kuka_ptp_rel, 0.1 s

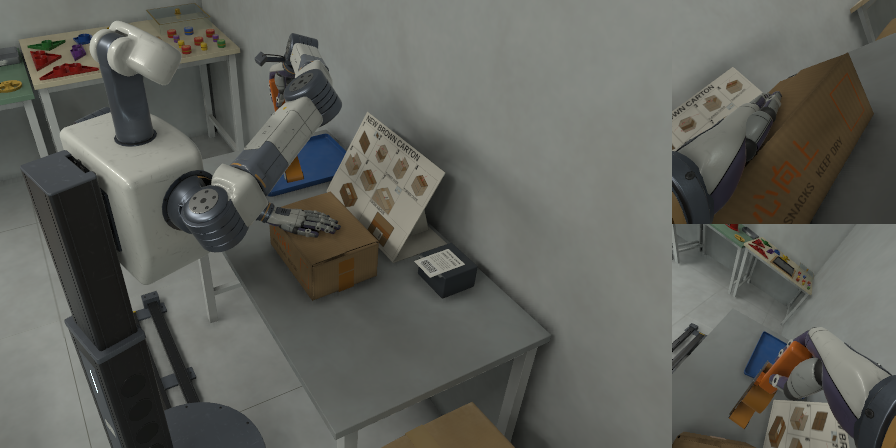R joints 111 -10 -110 52 -42 46 160, 585 231 399, -4 11 -99, 34 93 9, 15, tips 20 29 124, 23 60 126, 5 57 124, -10 44 56, -22 42 51. L joints 8 24 -38 106 41 -35 -15, 475 -3 67, 26 -37 -89, -59 67 -45, 28, tips 50 -105 74, 27 -143 96, 5 -154 102, -17 -145 97, -40 -123 85. Torso joints 741. Base. Camera -411 -1052 1154, 56 58 -59, 73 -69 0

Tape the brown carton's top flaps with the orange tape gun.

R: PTP_REL {A1 0.01, A2 0.06, A3 0.00, A4 0.07, A5 0.00, A6 -0.02, A7 0.00}
R: GRIP(0.0)
R: SET_thumb({thumb_x -1.7, thumb_y -0.2, thumb_z 1.0})
R: SET_middle({middle_x -0.3, middle_y 1.8, middle_z 1.8})
L: PTP_REL {A1 0.01, A2 -0.04, A3 0.00, A4 -0.01, A5 -0.05, A6 -0.03, A7 0.02}
L: GRIP(25.1)
L: SET_ring({ring_x 0.4, ring_y 1.2, ring_z 0.1})
L: SET_little({little_x 0.2, little_y 1.4, little_z 1.9})
